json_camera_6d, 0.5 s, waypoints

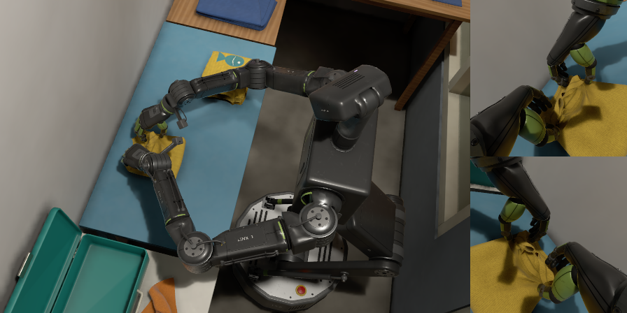R -282 -69 1605, -10 53 84, -97 15 -21, 42, tips 15 18 124, 21 75 125, 4 75 125, -13 76 121, -28 77 109. L -305 20 1555, -7 37 93, 75 63 -19, 42, tips 15 -18 124, 21 -75 125, 4 -75 125, -12 -76 122, -28 -77 109. Base. Camera 2234, 7 -46 -89
{"right": {"position": [-0.282, -0.069, 1.605], "rotation": [0.235, 0.834, -0.500, -0.967, 0.148, -0.208], "gripper": 0.042, "thumb": [0.015, 0.018, 0.124], "index": [0.021, 0.075, 0.125], "middle": [0.004, 0.075, 0.125], "ring": [-0.013, 0.076, 0.121], "little": [-0.028, 0.077, 0.109]}, "left": {"position": [-0.305, 0.020, 1.555], "rotation": [0.653, -0.685, 0.324, 0.754, 0.629, -0.191], "gripper": 0.042, "thumb": [0.015, -0.018, 0.124], "index": [0.021, -0.075, 0.125], "middle": [0.004, -0.075, 0.125], "ring": [-0.012, -0.076, 0.122], "little": [-0.028, -0.077, 0.109]}, "base": [0.000, 0.000, 0.000]}

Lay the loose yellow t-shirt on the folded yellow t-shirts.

{"right": {"position": [-0.277, -0.071, 1.600], "rotation": [0.217, 0.837, -0.503, -0.962, 0.097, -0.254], "gripper": 0.032, "thumb": [0.015, 0.023, 0.124], "index": [0.021, 0.070, 0.125], "middle": [0.004, 0.071, 0.125], "ring": [-0.013, 0.069, 0.121], "little": [-0.028, 0.073, 0.109]}, "left": {"position": [-0.300, 0.020, 1.550], "rotation": [0.639, -0.696, 0.328, 0.759, 0.641, -0.120], "gripper": 0.030, "thumb": [0.015, -0.025, 0.124], "index": [0.021, -0.069, 0.125], "middle": [0.004, -0.069, 0.125], "ring": [-0.012, -0.070, 0.122], "little": [-0.028, -0.071, 0.109]}, "base": [0.000, 0.000, 0.000]}
